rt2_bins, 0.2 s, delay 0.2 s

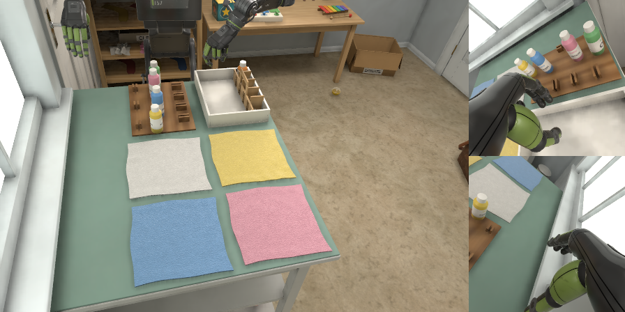R 500 -297 1062, 0 0 -100, 100 0 0, 96, tips 15 -12 123, 21 106 124, 4 106 125, -13 107 122, -28 104 102. L 480 150 977, -1 0 -100, -37 93 1, 41, tips 15 -19 124, 23 -75 125, 6 -75 125, -10 -40 66, -21 -40 60. Base. Camera 1691 -54 1682, -69 18 -70, 18 98 7

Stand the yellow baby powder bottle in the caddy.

0 128 128 128 128 128 128 0 128 128 128 128 128 128 128 128 128 128 128 128 128 128 128 145 105 129 128 128 142 144 128 128 128 128 128 128 128 128 128 128 128 128 128 128 128 128 128 128
